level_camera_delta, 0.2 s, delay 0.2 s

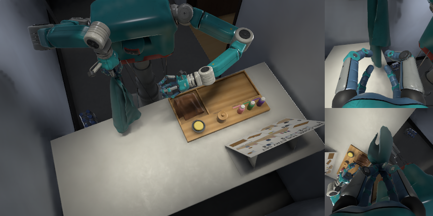R -245 795 550, 2 100 -1, -22 1 97, 4, tips 0 -5 125, 8 0 123, 0 12 125, -9 0 124. L -58 980 579, -96 24 -15, -28 -69 67, 40, tips 0 27 123, 27 0 123, 0 -26 123, -26 0 123. Base. Camera 1355, -6 90 44, 100 6 0

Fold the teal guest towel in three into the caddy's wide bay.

R500500500500500500496t500521486i476500482m500470480r527500480 L500500500500500500499i500500500m500500500r499500500 B500500500
